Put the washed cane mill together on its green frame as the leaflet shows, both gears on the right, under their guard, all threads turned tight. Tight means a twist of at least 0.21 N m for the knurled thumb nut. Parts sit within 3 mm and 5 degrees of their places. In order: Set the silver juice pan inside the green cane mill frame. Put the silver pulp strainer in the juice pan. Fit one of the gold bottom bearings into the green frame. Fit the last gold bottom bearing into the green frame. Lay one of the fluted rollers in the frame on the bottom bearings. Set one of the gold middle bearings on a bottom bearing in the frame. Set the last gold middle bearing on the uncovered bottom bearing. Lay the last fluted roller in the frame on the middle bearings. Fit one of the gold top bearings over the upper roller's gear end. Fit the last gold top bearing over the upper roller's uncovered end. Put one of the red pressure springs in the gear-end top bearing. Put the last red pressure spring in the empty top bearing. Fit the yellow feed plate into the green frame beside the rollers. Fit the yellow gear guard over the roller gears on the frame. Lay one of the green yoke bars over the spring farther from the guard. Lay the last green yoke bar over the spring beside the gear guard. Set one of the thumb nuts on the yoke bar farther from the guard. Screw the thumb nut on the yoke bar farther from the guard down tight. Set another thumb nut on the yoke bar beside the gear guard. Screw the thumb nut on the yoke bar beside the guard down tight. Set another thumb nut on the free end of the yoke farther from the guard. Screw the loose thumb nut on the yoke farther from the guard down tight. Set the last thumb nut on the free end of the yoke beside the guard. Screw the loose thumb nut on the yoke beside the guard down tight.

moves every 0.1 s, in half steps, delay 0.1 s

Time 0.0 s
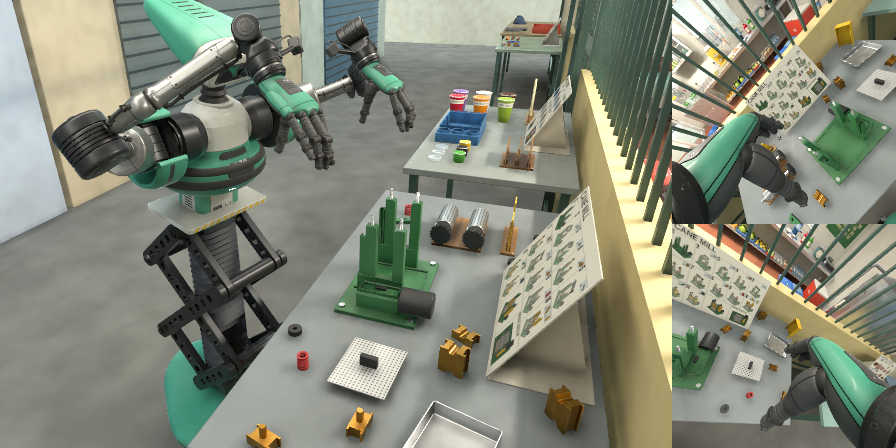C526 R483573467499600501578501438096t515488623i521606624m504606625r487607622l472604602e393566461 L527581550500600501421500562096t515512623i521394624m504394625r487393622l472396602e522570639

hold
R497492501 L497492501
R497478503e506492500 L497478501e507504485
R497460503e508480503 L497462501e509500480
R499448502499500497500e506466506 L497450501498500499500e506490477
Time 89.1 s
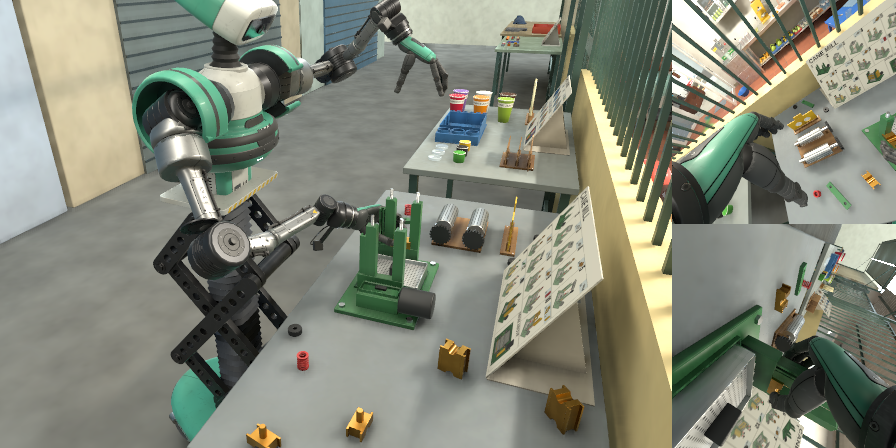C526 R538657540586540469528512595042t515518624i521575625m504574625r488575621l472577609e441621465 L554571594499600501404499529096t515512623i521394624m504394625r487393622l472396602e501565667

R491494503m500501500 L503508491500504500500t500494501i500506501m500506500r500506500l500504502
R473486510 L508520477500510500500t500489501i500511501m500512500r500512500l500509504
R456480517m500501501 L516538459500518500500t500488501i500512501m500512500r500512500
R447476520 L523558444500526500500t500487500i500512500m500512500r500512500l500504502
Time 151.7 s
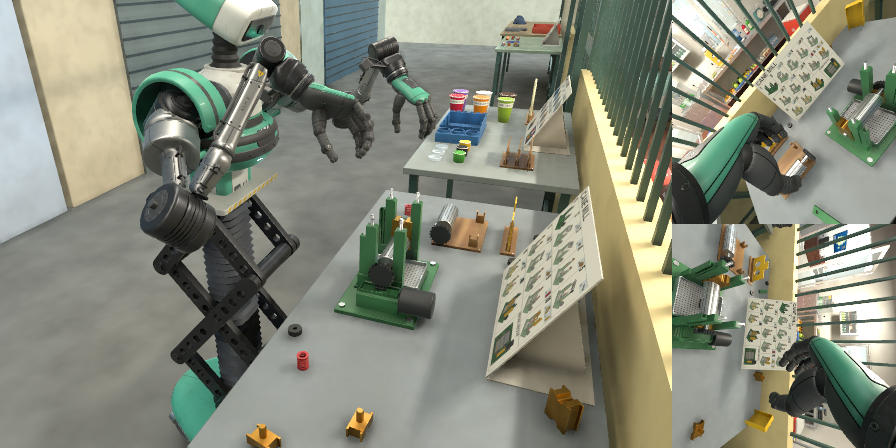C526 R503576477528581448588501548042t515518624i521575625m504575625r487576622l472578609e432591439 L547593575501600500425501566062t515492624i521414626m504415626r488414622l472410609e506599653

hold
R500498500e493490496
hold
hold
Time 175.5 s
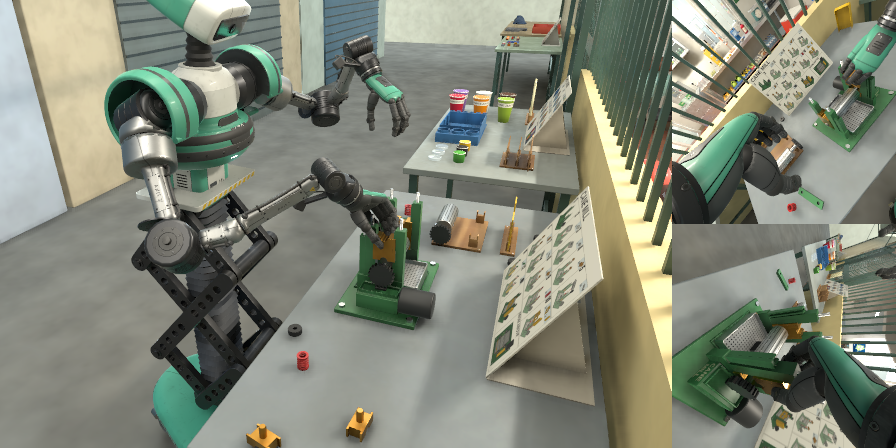C526 R524637502551583477531507595023t515527625i521566625m504565626r487563622l473561609e419620465 L530593581500600500425500566062t515492624i521414626m504415626r488414622l472410609e489599658

R496510501492500478500m500491496r500497499
R496512501492500478500
R496510501491500478500
R496510501491500478500
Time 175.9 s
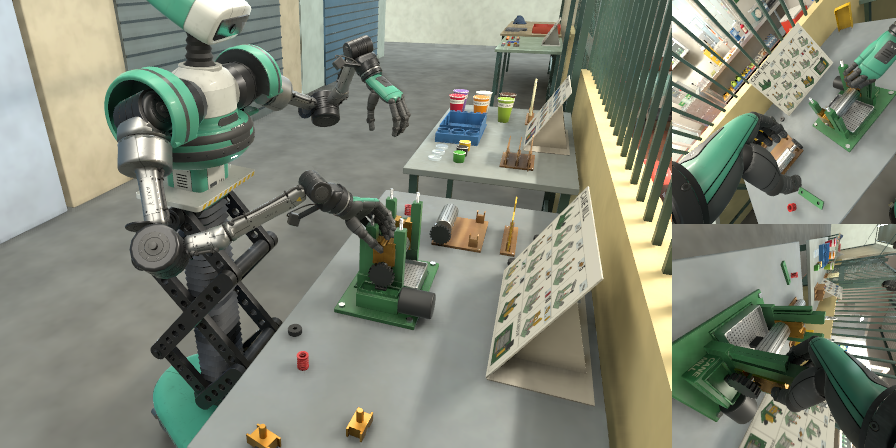C526 R523639503564572472532508594023t515527625i521566625m504565626r487563622l473561609e412622465 L530593581500600500425500566062t515492624i521414626m504415626r488414622l472410609e489599658

R496510501491500478500
R496512501492500480500
R497518501493500483500r501498500
R497522501494500485500
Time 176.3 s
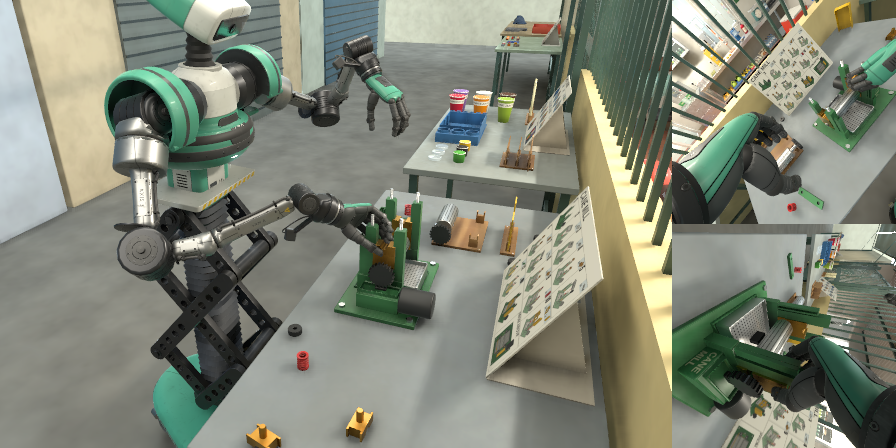C526 R523642503575558468533508594023t515527625i521566625m504565626r487561621l473561609e404624466 L530593581500600500425500566062t515492624i521414626m504415626r488414622l472410609e489599658

R498514499
R498504499m501490496r500498500
R498504499498500499500
hold
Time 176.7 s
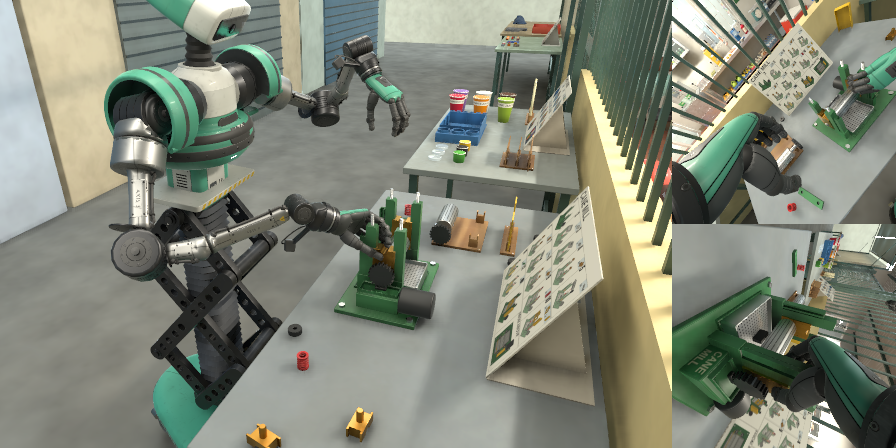C526 R523644503578554467534508594023t515527625i521566625m504565626r488558621l473561609e402625467 L530593581500600500425500566062t515492624i521414626m504415626r488414622l472410609e489599658

hold
R500498500500500500500
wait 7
Rt500524492m500491496
R498502499499500502500t500512497i500494498m500496498
R498504499t500499500i500501500m501500500
Rm500501500r500501500l500501500
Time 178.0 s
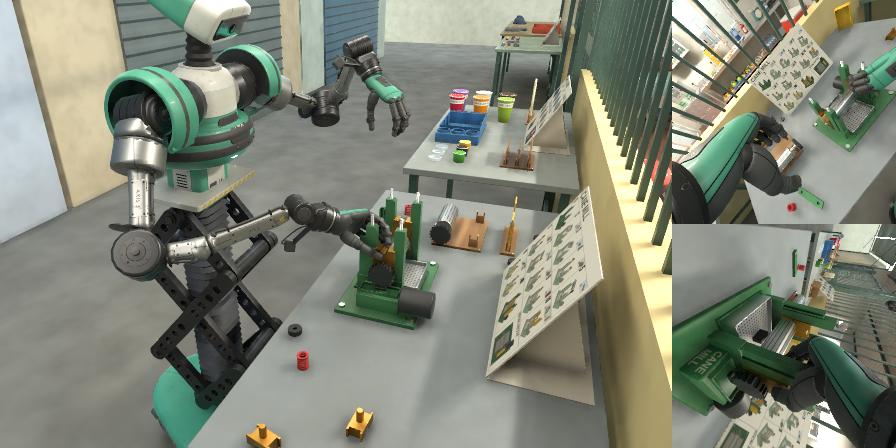C526 R523644503578554467534508594024t515527625i521566625m504565626r488558621l473561609e402625467 L530593581500600500425500566062t515492624i521414626m504415626r488414622l472410609e489599658

Rt500498500i500501500m500502500r500502500l500502500
R500500500t501498500i500502500m500502500r500503500l500503500
Rt500497500i500503500m500503500r500504500l500504500
Rt500492500i500509500m500508500r500513500l500511500
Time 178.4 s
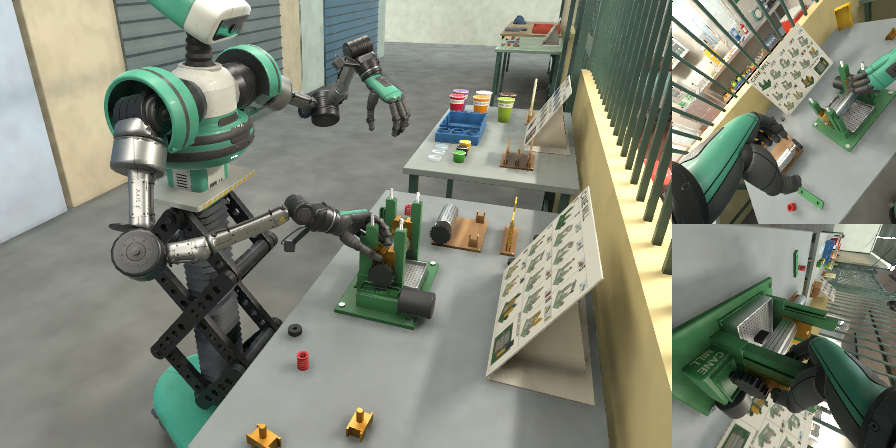C526 R523645502578554467534509594029t515524625i521569625m504568626r488560621l473564609e402625467 L530593581500600500425500566062t515492624i521414626m504415626r488414622l472410609e489599658

Rt500494499i500507500r500511500l500511500
Ri500506500r500511500l500510500
Rt500499500r500506501
Rl500503500
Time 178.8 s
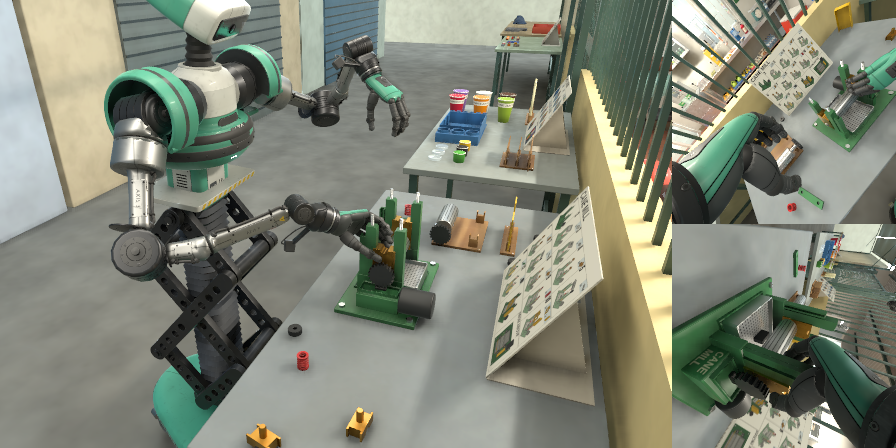C526 R523645503578554467534509594043t515518624i521576625m504575626r488572621l473575609e402625467 L530593581500600500425500566062t515492624i521414626m504415626r488414622l472410609e489599658

hold
R491494503t500501500 L506506502500498500500t500501500m500499500r500499500
R476488509 L518520504500496500500
R461482515i500498500 L534540507500494500500
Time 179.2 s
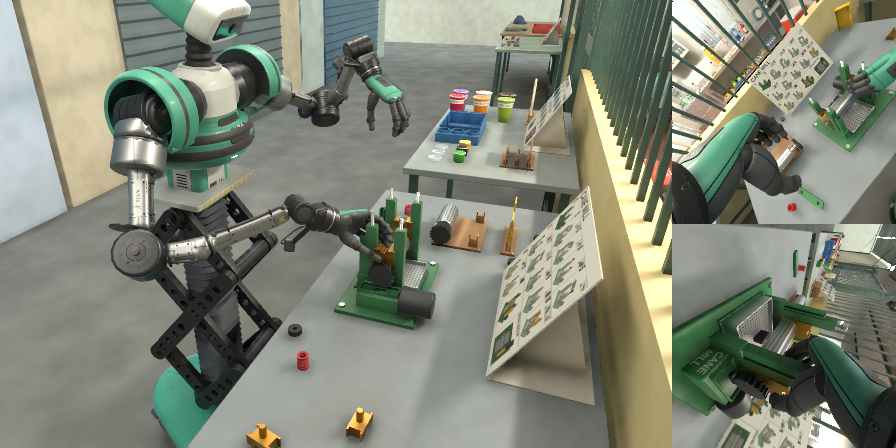C526 R522644503578554467534509594044t515518625i521577625m504576626r488575622l473578609e400625466 L531594581500600500424500565063t515492624i521414626m504414626r488413622l472410609e489599659

R452476518 L549558510500490500500
R447472520 L561572514500486500500
R444472521499502502500 L566578516501486498500
R448462510504506512500 L568580516501486498500
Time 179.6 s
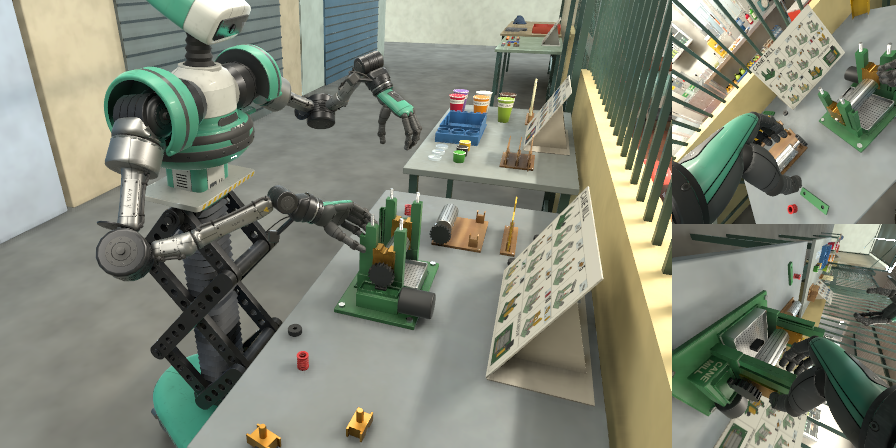C526 R513639506578554467533509594042t515518624i521576625m504576626r488575622l473578609e394624465 L540605583500600500420500560064t515492624i521414626m504414626r488413622l472410609e486602660

R452446492514514528500e508490488 L568582516501486498500
R461430470520520540500e536486480 L569580515501484498500
R470422452525522546500 L569582515501486498500
R477420442527522547500 L571580513499486497500
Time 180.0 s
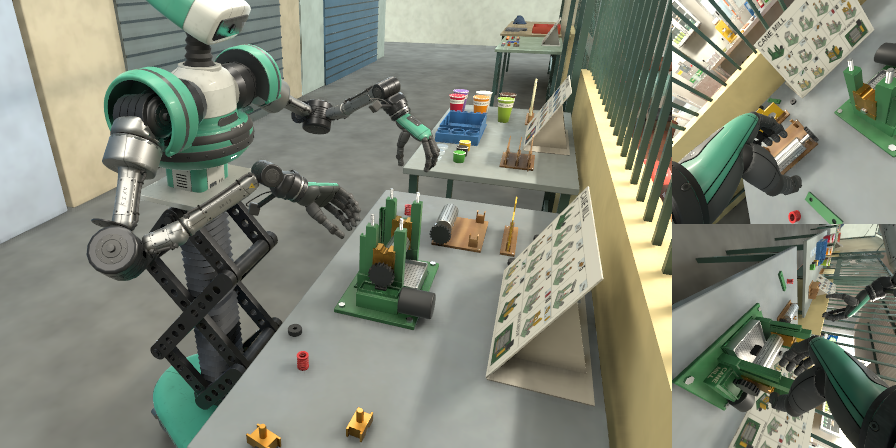C526 R501627504561572467542507591042t515518624i521576625m504576626r488575622l473578609e398620461 L557624587500600500413500550064t515492624i521414626m504414626r488413622l472410609e484607658

R482420433529522546500 L569580515501484498500
R485418430530522544500 L567578514501486498500
R486418428532522542500 L563574513501486498500
R485422430533522540500 L554560510499488497500
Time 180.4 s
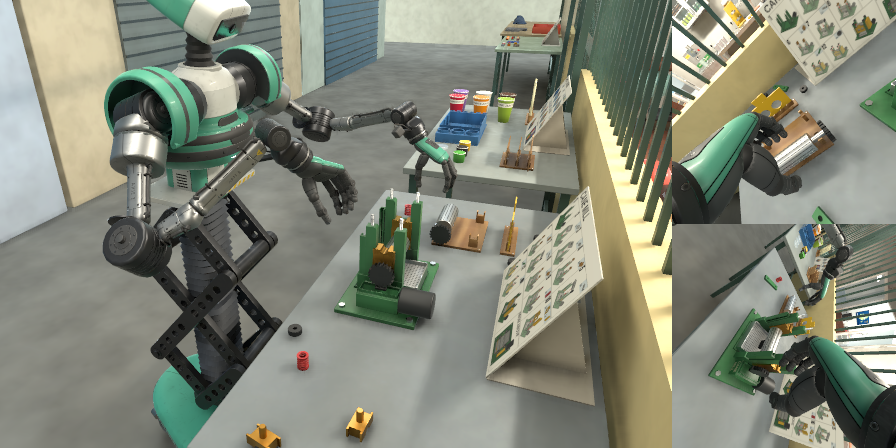C526 R496613492533591475552505585042t515518624i521576625m504576626r488575622l473578609e407614456 L570639590500600500409500542064t515492624i521414626m504414626r488413622l472410609e485611653

R484426435532520538500e532438466 L538542506499492497500
R484436448526516530500e510430459 L522524503501496498500
R485452463518512521500e500444468 L510508501501498498500
R490474480513508513500
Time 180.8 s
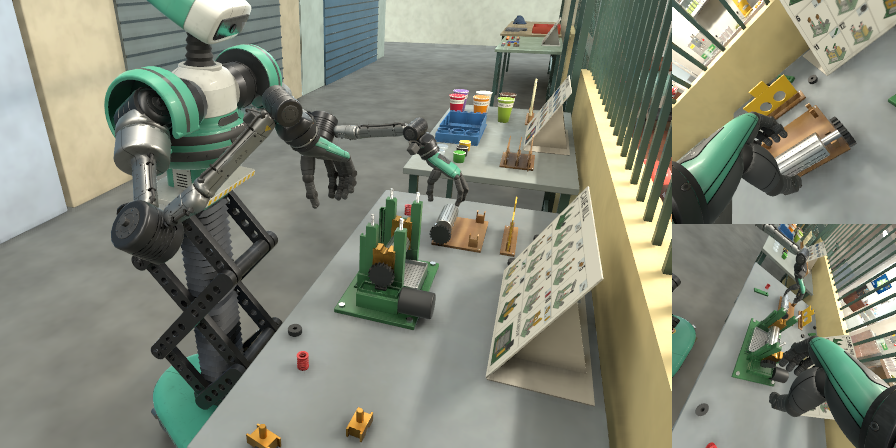C526 R492598479503600495564502577042t515518624i521575625m504576626r488575622l473578609e414600448 L579649592500600500407500536064t515492624i521414626m504414626r488413622l472410609e487613647

R496488492506504506500 L502498501
R499496497
R500498500
hold
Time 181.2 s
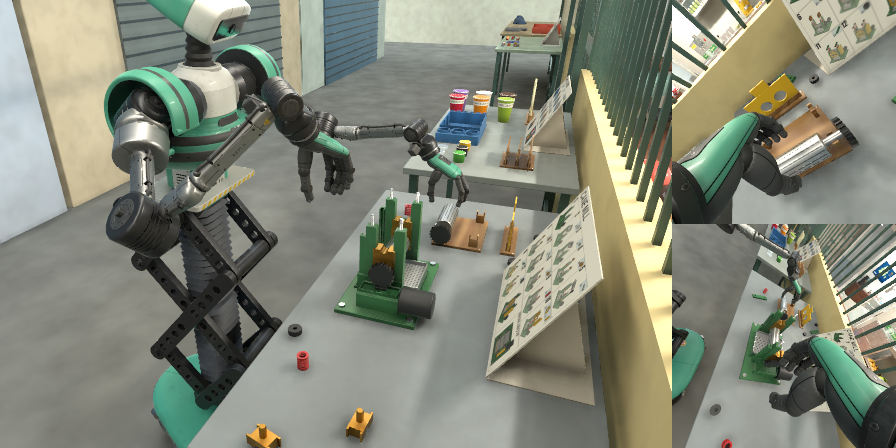C526 R491595477499600499566501575042t515518624i521575625m504576626r488575622l473578609e414599448 L579649592500600500407500536064t515492624i521414626m504414626r488413622l472410609e487613647

hold
hold
hold
L502514501
L504528499
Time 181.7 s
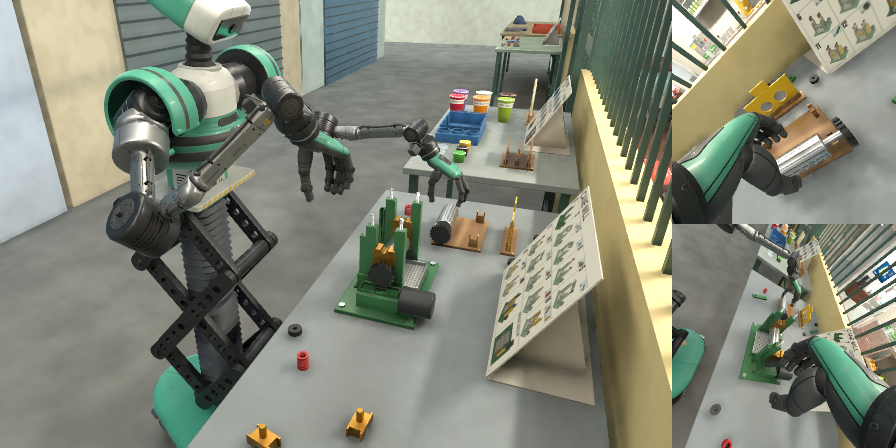C526 R491595477499600499566501575042t515518624i521575625m504576626r488575622l473578609e414599448 L579650592501600500407500536064t515492624i521414626m504414626r488413622l472410609e487613647

L505542497
L505548497
L504544499500502500500
L502536501
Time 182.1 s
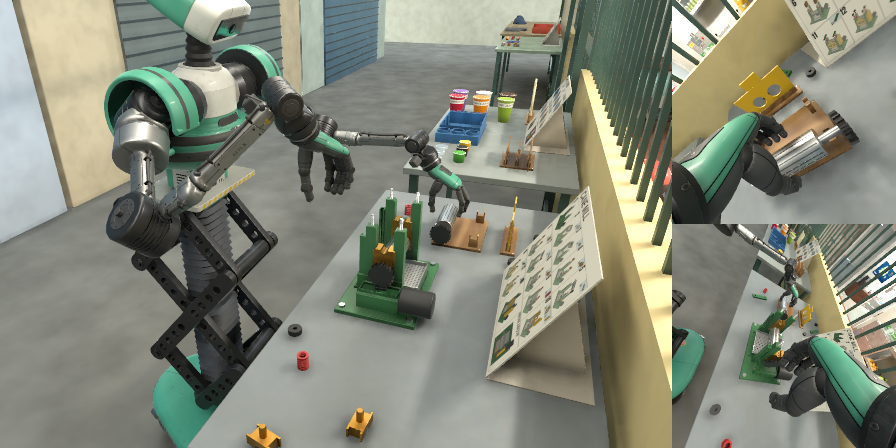C526 R491595477499600499566501576042t515518624i521575625m504576626r488575622l473578609e414599448 L581659592500600500407500536064t515492624i521414626m504414626r488413622l472410609e486615645

L500530500
L500526500
L500514500
hold
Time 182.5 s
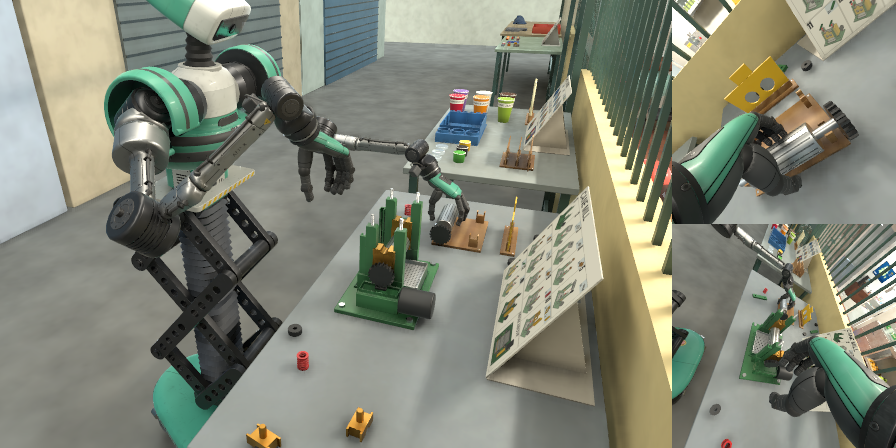C526 R491595477499600499566501576042t515518624i521575625m504576626r488575622l473578609e414599448 L581665592500600500407500537064t515492624i521414626m504414626r488413622l472410609e485617644

hold
Lt500497500i500502500m500503500r500502500l500502500
Lt500492500i500508500m500509500r500508500l500507500
Lt500488500i500511500m500512500r500512500l500511500
Lt500489500i500512500m499512500r500512500l500511500
